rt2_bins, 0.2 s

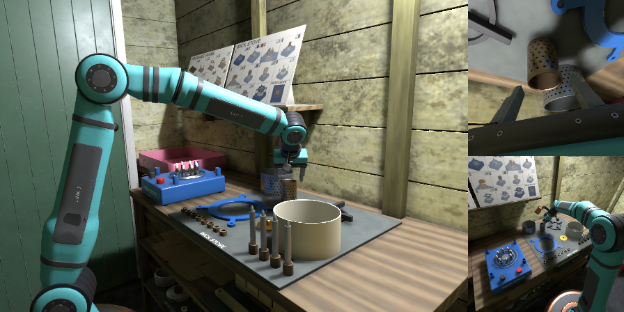R 791 -127 107, 34 40 -85, -76 65 0, 78. Camera 25 -885 391, 56 81 -18, 82 -58 -4

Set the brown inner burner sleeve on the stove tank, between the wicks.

0 128 128 119 128 128 128 74
